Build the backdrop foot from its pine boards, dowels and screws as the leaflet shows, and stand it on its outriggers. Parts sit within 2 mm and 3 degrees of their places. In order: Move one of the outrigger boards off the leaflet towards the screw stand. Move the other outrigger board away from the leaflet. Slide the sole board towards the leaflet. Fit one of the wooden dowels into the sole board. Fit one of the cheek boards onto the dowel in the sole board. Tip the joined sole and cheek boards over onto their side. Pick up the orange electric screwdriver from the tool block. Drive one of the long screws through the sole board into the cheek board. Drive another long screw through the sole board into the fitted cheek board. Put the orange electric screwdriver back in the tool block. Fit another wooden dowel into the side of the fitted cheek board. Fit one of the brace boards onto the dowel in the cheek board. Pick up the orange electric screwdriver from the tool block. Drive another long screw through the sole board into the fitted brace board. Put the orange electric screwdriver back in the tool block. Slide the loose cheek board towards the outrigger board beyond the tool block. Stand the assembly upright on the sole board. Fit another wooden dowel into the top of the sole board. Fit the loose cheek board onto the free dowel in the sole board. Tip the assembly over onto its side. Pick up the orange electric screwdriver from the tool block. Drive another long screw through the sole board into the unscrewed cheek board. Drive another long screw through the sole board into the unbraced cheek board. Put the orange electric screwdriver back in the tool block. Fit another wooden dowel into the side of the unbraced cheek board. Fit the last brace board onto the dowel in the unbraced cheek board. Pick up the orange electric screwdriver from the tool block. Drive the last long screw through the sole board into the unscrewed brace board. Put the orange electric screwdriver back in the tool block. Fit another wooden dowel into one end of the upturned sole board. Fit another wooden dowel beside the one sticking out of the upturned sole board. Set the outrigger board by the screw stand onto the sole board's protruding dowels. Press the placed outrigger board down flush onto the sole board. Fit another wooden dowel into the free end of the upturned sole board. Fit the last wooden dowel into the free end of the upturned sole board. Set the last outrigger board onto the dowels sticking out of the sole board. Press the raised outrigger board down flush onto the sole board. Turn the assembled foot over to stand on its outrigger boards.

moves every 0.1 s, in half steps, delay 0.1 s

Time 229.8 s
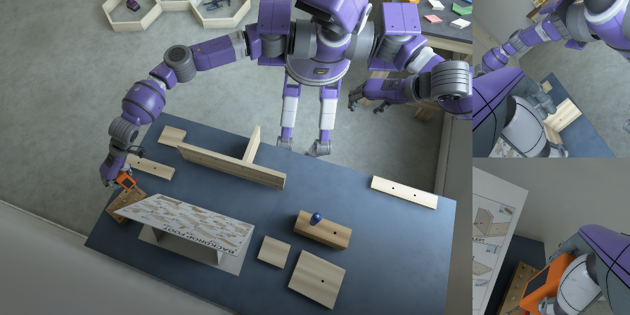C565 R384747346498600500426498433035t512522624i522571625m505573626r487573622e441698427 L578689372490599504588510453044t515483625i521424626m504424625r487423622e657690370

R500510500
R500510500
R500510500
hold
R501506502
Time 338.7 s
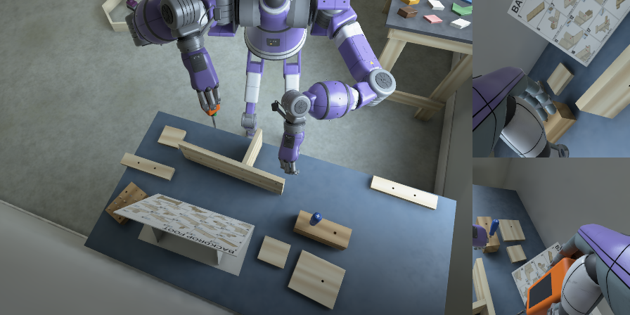C565 R474671373500600500530500405033t499520622i518565624m505571625r490575622e422667436 L533745355532594492546491588044t515483624i521424625m504424626r487424622e599712403

B512535500
B512536500
B512537500
B513537499
B513537499
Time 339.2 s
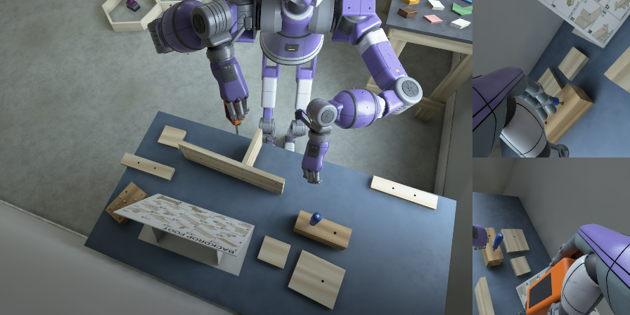C565 R493671364500600500530500405033t499520622i518565624m505571625r490575622e440667427 L551745346532594492546492588044t515483624i521424625m504424626r487424622e617712394

B513538500
B512537500
B512536500
B512535500
B512534499
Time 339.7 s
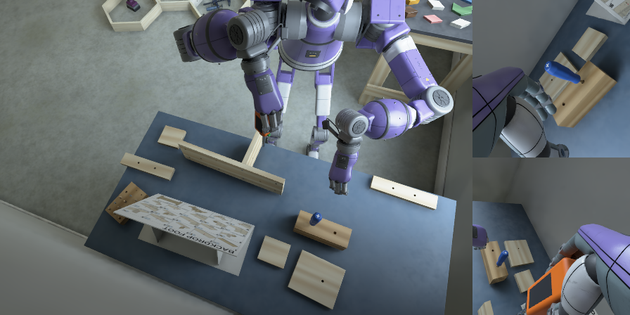C565 R514671354500600500530500405033t499520622i518565624m505571625r490575622e463667416 L572745336532594492546492588044t515483624i521424625m504424626r487424622e640712382

B511532499
B510529500
L498498501 B508526500
B508523500
B507521500
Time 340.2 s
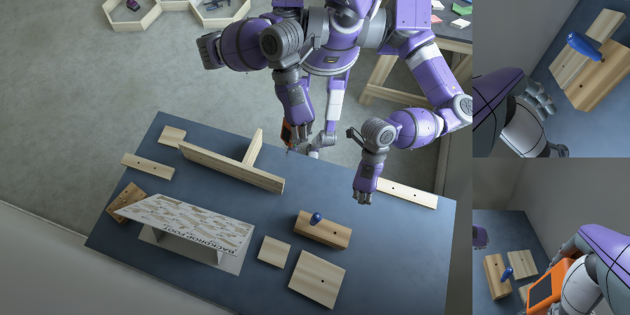C565 R529671346500600500530500404033t499520622i518565624m505571625r490575622e478667409 L587745328532594492546492588044t515483624i521424625m504424626r487424622e655712374

B506517500
B504513500
B503510500
B502506500
hold
